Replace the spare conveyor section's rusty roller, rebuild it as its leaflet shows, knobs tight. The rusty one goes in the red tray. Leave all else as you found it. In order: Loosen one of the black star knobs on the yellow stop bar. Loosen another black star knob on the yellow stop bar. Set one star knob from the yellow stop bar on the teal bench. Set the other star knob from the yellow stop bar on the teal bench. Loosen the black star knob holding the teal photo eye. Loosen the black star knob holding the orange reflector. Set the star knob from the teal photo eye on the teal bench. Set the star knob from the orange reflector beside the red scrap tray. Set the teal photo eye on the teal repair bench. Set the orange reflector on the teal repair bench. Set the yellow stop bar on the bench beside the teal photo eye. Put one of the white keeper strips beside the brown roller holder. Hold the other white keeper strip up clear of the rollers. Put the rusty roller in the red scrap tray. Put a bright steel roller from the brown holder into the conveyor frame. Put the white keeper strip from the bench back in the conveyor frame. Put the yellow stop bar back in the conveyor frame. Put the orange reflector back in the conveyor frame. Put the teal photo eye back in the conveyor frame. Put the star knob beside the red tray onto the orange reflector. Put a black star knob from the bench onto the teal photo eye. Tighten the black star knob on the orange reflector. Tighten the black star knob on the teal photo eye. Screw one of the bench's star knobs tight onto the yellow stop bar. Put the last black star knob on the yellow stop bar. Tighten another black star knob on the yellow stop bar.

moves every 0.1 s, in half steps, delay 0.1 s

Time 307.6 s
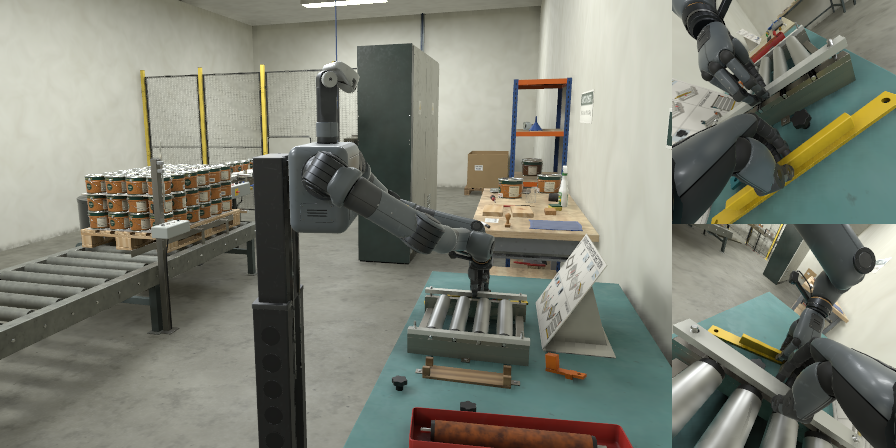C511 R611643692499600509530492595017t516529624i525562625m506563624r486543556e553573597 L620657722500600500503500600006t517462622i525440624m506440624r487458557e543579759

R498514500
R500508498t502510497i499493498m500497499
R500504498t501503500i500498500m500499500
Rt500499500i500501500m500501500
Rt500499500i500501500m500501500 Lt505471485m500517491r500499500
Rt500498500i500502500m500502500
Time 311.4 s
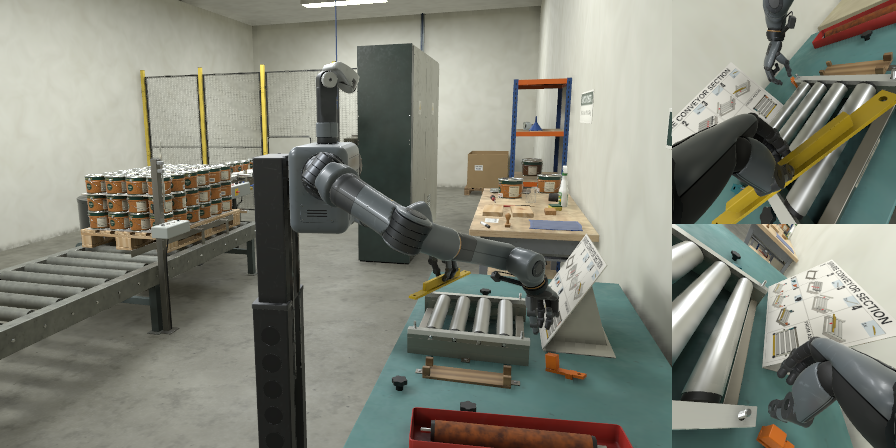C511 R634640601507600495568499573033t517522624i526571624m506572625r487541567e538563554 L579626678500600499421500562006t517462622i525440624m506440624r486457557e509585767

R516534433496510498500 L432504422500454500500
R511528460 L440510432502460500500
R505516482498502500500 L457514453502472500500
L477516475500484500500
L490516490t505472486m500518490
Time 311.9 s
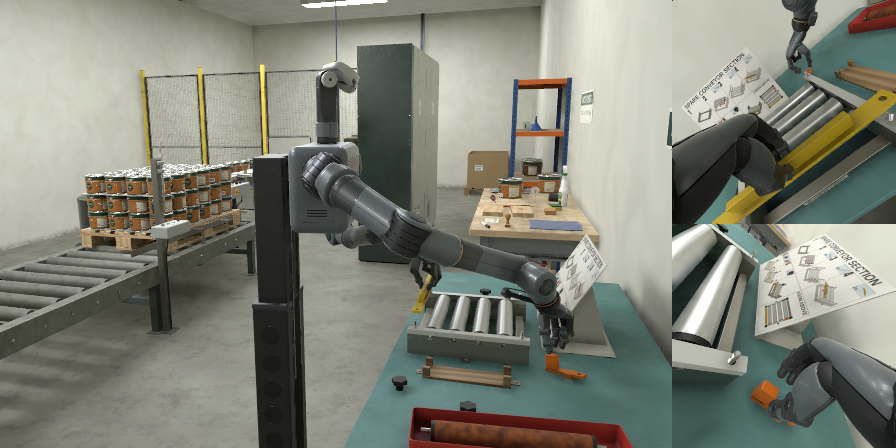C511 R638647587507599493573500569033t517522624i526571624m506572625r487541567e538565556 L564629660500600500404500529006t517462622i525440624m506440624r486457557e498602744

L496510498
L500506500
hold
L500500500
hold
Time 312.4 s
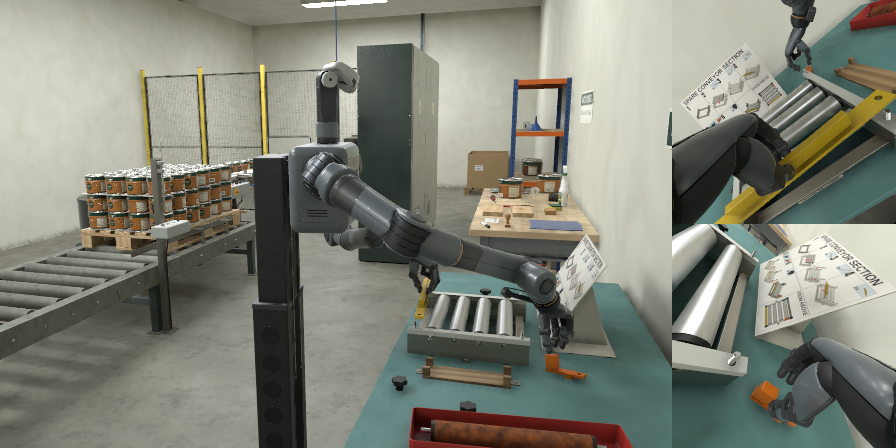C511 R638647588507599492573500569033t517522624i526571624m506572625r487541567e538565556 L564631660500600499404500529006t518462622i525440624m506441623r486457557e498602744

hold
R500502502 L498500502500504498500i499516493m500516491
R500508504502500498500 L498502502500506496500
R498518504 L498504500498508496500
R498524504 L498506500498510496500
R500528504 L500510502500508496500
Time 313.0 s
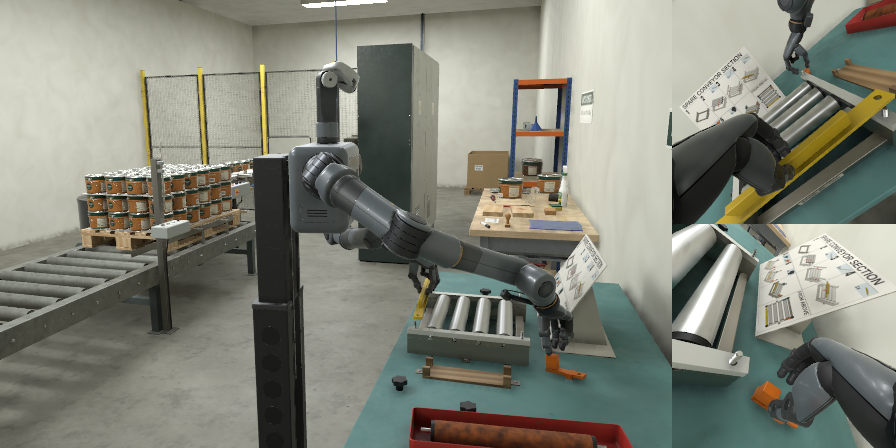C511 R638649588508599493573499569033t517522624i526571624m506572625r487541567e538566556 L564631660502600499405502533006t518462622i525440624m506441623r486457557e497601746

R500528502t500503500i500498500m500497500 L500512502500504498500
R500524500t500509500i499493500m500491500 L500514500
R500514498t500505500i499490500m500489500 L500514500
R498506500500498500500t500505500i500496500m500494500 L500512500
Rt500504500i500495500m500497500 L500508500
